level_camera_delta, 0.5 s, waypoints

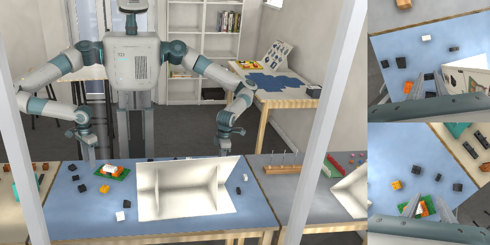R -430 850 1217, 0 100 1, -71 -1 70, 52. L 213 860 1235, 1 100 -1, 5 -1 -100, 31. Base. Camera 934, 1 45 89, 100 -3 0

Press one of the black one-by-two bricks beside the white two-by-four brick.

R447516485500426500500 L301490566502516501469 B500500500
